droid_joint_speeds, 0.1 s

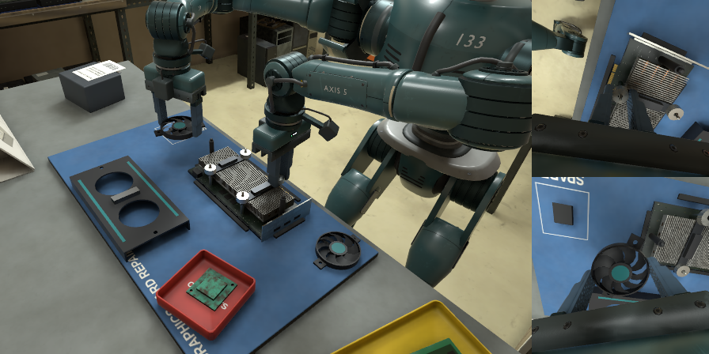R joints 96 64 -91 102 -86 94 -160, 448 -331 105, -1 0 -100, -31 95 1, 76. L joints 101 -5 -102 86 102 -79 3, 379 -109 65, 0 1 -100, 100 7 0, 22. Torso joints 299. Base. Camera 833 283 544, -57 -53 -63, -71 70 5

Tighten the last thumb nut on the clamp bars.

[-0.02, 0.01, -0.01, 0.01, -0.01, -0.03, 0.00, 0.40, -0.12, -0.01, 0.09, -0.04, -0.11, -0.12, -2.20, 1.00, 0.011, 0.000, 0.000, 0.00]
